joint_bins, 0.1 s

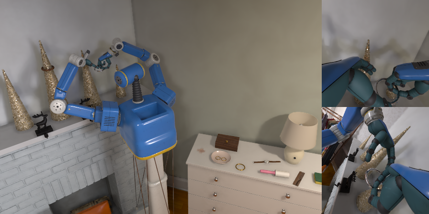R joints 120 43 -47 89 109 -83 26, 384 102 853, 6 11 -99, 47 87 13, 0, tips 18 37 106, 19 53 107, 6 45 62. L joints 89 86 -15 109 110 -89 90, 388 172 899, 14 -76 -64, -98 -17 0, 88, tips 15 5 124, 21 -98 125, 4 -98 125. Torso joints 941. Base. Camera -1412 621 1550, 76 -42 -50, -51 -86 -6

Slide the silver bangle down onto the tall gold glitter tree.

128 128 128 128 128 128 128 0 128 128 128 128 128 128 128 128 128 119 130 134 138 124 139 125 235 128 128 128 128 128 128 128 128 128 128 128 128 128
